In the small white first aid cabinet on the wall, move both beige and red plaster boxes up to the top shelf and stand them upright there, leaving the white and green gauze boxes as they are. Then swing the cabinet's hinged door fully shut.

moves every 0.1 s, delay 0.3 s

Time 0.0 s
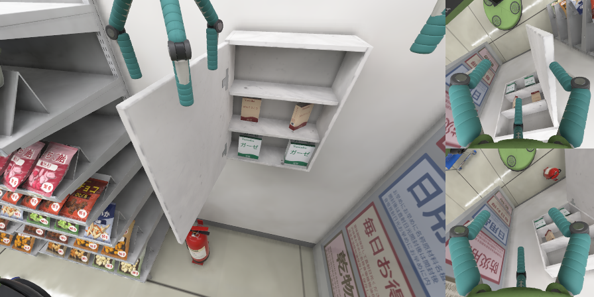C543 R553510286500600500402500521102e588488237 L487522305500600500402500521102e427490279

hold
R499503504500502502500
R497508509500504506500
R495512514500507509500e513510511
R494514518500508511500e516512514
R494517521499510513500e516513514
R492520524499512516500
R490522527499513518500
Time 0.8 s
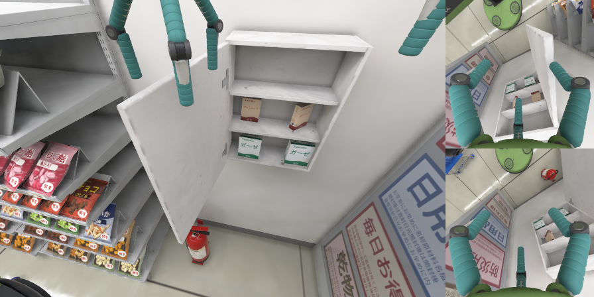C543 R552512288495600500403495525102e590489238 L487522305500600500402500521102e427490279

R488523528498515519500
R487523529498515520500e521521515
R487523529498516520500e521523514
R487522530498516521500e521523512
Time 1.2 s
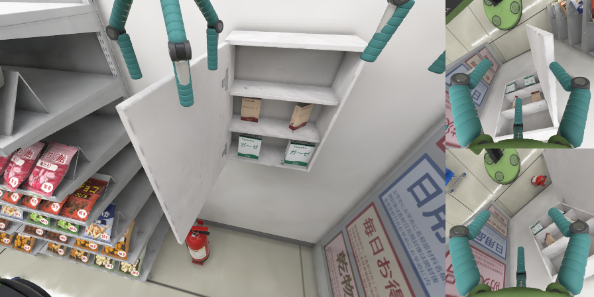C543 R549517295480598501409481536102e595493242 L487522305500600500402500521102e426490279

R488522530498516521500
R487522530497515520500
R487522530497515520500
R487522530498515520500
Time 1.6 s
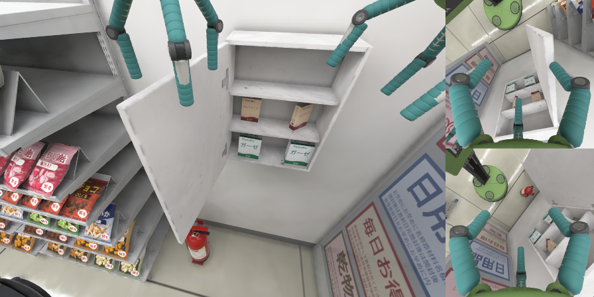C543 R545525304459591504422463551102e601500247 L487522305500600500402500521102e427490279

R487521531498516520500
R488521531498516520500
R489521531498516520500e513520505
R490521530498516520500e512519504
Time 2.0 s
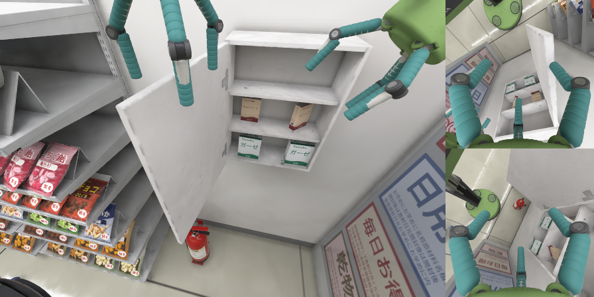C543 R541532314441580509442450564102e606506250 L487522305500600500402500521102e426490279

R490520530498517520500
R490519530498517520500
R491519529498517520500
R491519529498516520500
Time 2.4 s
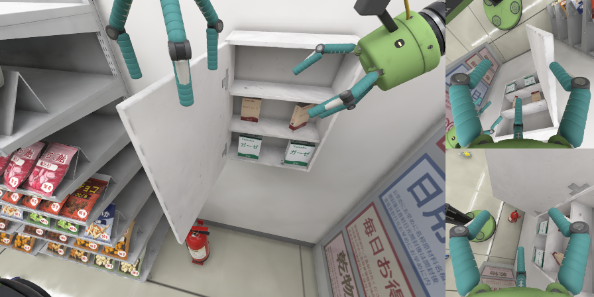C543 R537539324428566519466442574102e610513252 L487522305500600500402500521102e426490279

R492519529498516520500
R493519528498517519500
R493519527498517519500
R493518526497517519500
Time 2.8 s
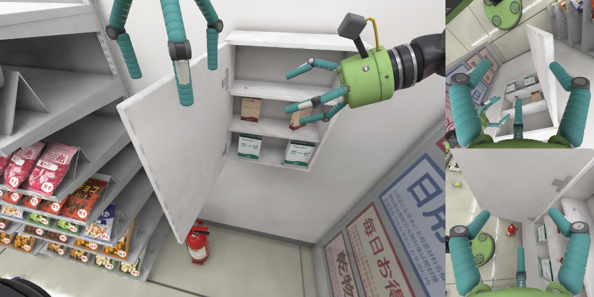C543 R534545333419550531493439579102e614520254 L487522305500600500402500521102e427490279

R493518526497517519493
R493518525497517519500
R493519525497517519500
R494519524497517519500
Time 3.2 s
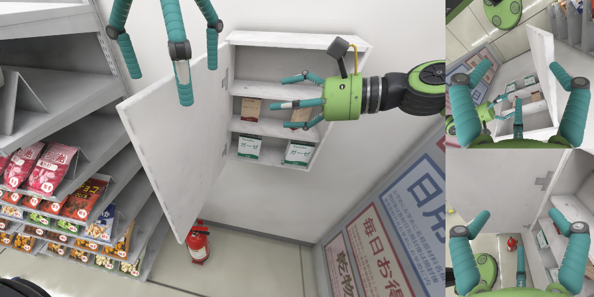C543 R531551342417534545520443580102e616528257 L487522305500600500402500521102e426490279

R494519524497517519500
R494519523497517519500
R493519521497517519500
R494519520497518519500
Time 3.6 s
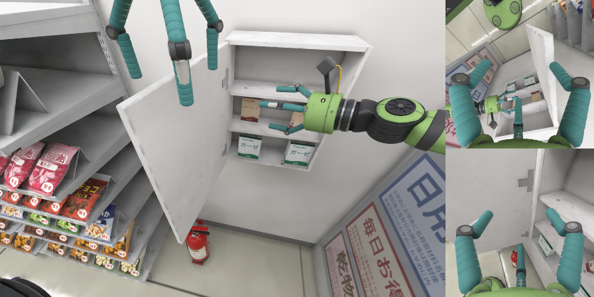C543 R529556350421519559545452575095e617538261 L487522305500600500402500521102e427490279

R495519519497518519500
R495519519497518518500e484557513
R496518518497518518500e481555512
R496518517497518518500e477552512
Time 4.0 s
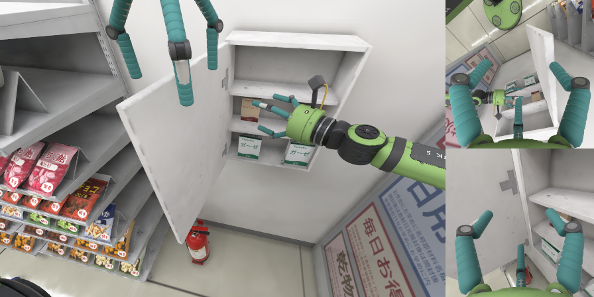C543 R527562357431506572567467566095e616553266 L487522305500600500402500521102e426490279

R496518516496519518500
R496517515496519518500
R496516514496519518500
R496516513497518518500
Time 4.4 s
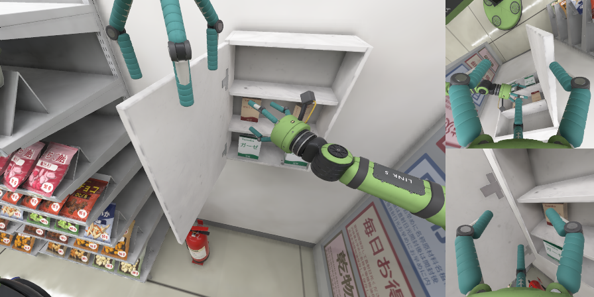C543 R525568363446496584583484553095e610570271 L487522305500600500402500521102e426490279

R496516512497518518500
R497515512497518518500
R497514512496518518500
R498514512496519517500
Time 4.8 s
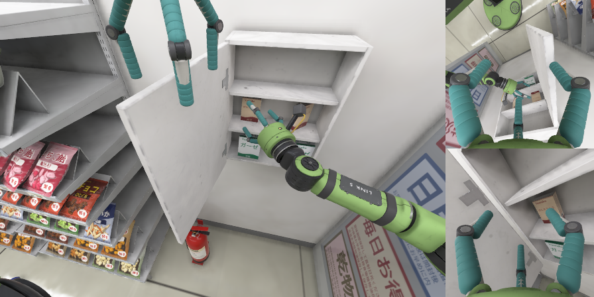C543 R524573367466491594594503535095e601583275 L487522305500600500402500521102e427490279

R498514511496518517500
R498515511496518517500
R498516511495518518500
R499516513495518517500
